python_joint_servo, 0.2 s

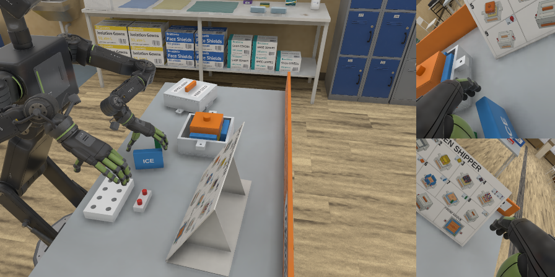R joints 79 80 -61 111 76 -76 31, 468 -387 297, 0 0 -100, 100 0 0, 96, tips 15 -25 116, 21 118 116, 4 119 118, -12 119 114, -28 112 97. L joints 69 14 -92 110 34 -104 108, 426 -1 92, 0 0 -100, -96 -28 0, 96, tips 15 26 116, 21 -119 116, 4 -119 117, -12 -119 114, -29 -116 93. Torso joints 467. Base. Camera 879 -984 865, -17 81 -57, 98 20 -1
right.servo_j([1.387, 1.391, -1.062, 1.937, 1.327, -1.332, 0.540])
right.gripper.move(0.096)
right.move_thumb(0.015, -0.025, 0.116)
right.move_index(0.021, 0.118, 0.116)
right.move_middle(0.004, 0.119, 0.118)
right.move_ring(-0.012, 0.119, 0.114)
right.move_little(-0.028, 0.112, 0.097)
left.servo_j([1.209, 0.252, -1.606, 1.926, 0.586, -1.808, 1.890])
left.gripper.move(0.096)
left.move_thumb(0.015, 0.026, 0.116)
left.move_index(0.021, -0.119, 0.116)
left.move_middle(0.004, -0.119, 0.117)
left.move_ring(-0.012, -0.119, 0.114)
left.move_little(-0.029, -0.116, 0.093)
torso.move(0.467)
base.move(0.000, 0.000, 0.000)

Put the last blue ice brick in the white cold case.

right.move_thumb(0.015, -0.025, 0.115)
right.move_little(-0.028, 0.115, 0.094)
left.servo_j([1.193, 0.251, -1.616, 1.908, 0.575, -1.791, 1.886])
left.move_thumb(0.016, 0.017, 0.120)
left.move_index(0.021, -0.115, 0.118)
left.move_middle(0.004, -0.117, 0.118)
left.move_ring(-0.012, -0.113, 0.118)
left.move_little(-0.029, -0.111, 0.097)
